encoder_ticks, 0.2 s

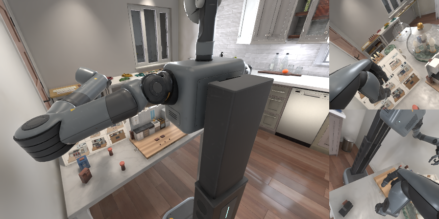R joints 31 74 -30 99 116 -96 -95, 463 -328 1092, 0 1 -100, -55 83 0, 30, tips 16 15 124, 26 78 125, 6 44 75, -13 41 67. L joints -28 78 29 137 64 -66 36, 458 379 1204, 1 1 -100, -100 0 -1, 18, tips 17 -30 123, 25 -64 125, 6 -64 124, -13 -40 67. Torso joints 829. Base. Camera -347 388 1524, 79 -42 -45, -49 -87 -5
2404,2891,1704,3174,3367,958,962,30,16,15,124,26,78,125,6,44,75,-13,41,67,1728,2939,2376,3610,2772,1294,2462,18,17,-30,123,25,-64,125,6,-64,124,-13,-40,67,829,0,0,2048

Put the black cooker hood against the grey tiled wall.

2420,2870,1682,3166,3340,900,884,30,16,15,124,26,78,125,6,44,75,-13,41,67,1728,2939,2376,3610,2772,1294,2462,18,17,-30,123,25,-65,124,6,-64,124,-13,-40,66,829,0,0,2048
